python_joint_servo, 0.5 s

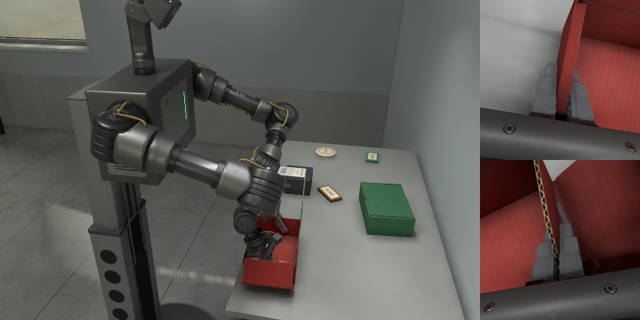R joints 75 2 -128 102 -68 -49 28, 456 -109 22, 48 -9 -87, -19 -98 0, 2. L joints 67 12 -112 107 -79 -59 11, 454 112 42, 51 4 -86, 1 -100 -3, 9. Torso joints 842. Base. Camera 566 -1096 935, -19 87 -46, 98 21 -2
right.servo_j([1.310, 0.039, -2.243, 1.785, -1.194, -0.863, 0.484])
right.gripper.move(0.002)
left.servo_j([1.172, 0.201, -1.952, 1.860, -1.379, -1.025, 0.184])
left.gripper.move(0.009)
torso.move(0.842)
base.move(0.000, 0.000, 0.000)

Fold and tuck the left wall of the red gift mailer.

right.servo_j([1.303, 0.032, -2.250, 1.777, -1.194, -0.882, 0.487])
right.gripper.move(0.000)
left.servo_j([1.160, 0.248, -1.948, 1.855, -1.255, -1.035, 0.069])
left.gripper.move(0.000)
